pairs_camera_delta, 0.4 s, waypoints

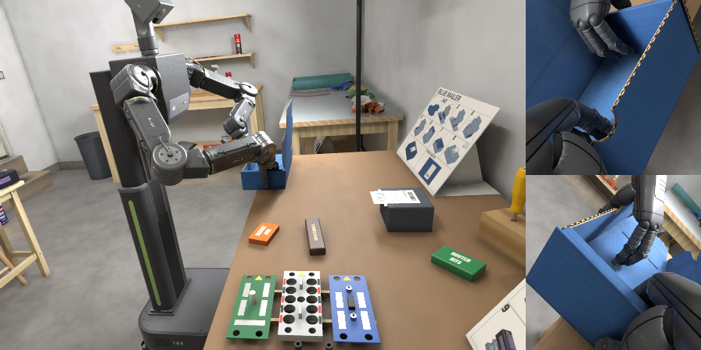R 15 32 1190, 11 92 38, 10 -39 92, 3, tips 14 32 103, 18 47 104, 3 47 103, -10 48 100, -24 45 92. L -36 -15 1328, 2 90 43, -83 -22 51, 63, tips 13 -6 106, 17 -81 106, 3 -82 104, -10 -77 102, -23 -78 90. Base. Camera 1360, -10 -92 -38

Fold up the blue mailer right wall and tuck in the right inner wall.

R: position x=-1 y=+13 z=+5 rotation rx=-0.9 ry=+0.9 rz=-2.2 grip=-3 thumb thumb_x=+4 thumb_y=+30 thumb_z=-17 index index_x=-1 index_y=-16 index_z=-8 middle middle_x=+0 middle_y=-7 middle_z=-3 ring ring_x=+0 ring_y=-1 ring_z=+0 little little_x=+1 little_y=-1 little_z=-1 | L: position x=+0 y=+9 z=+4 rotation rx=+1.4 ry=-0.8 rz=+1.9 grip=-2 thumb thumb_x=+0 thumb_y=+0 thumb_z=+0 index index_x=+0 index_y=+2 index_z=+0 middle middle_x=+1 middle_y=+2 middle_z=+1 ring ring_x=+0 ring_y=+0 ring_z=+0 little little_x=+0 little_y=-1 little_z=+0 | base forward=+0 left=+1 turn_left=+0.0
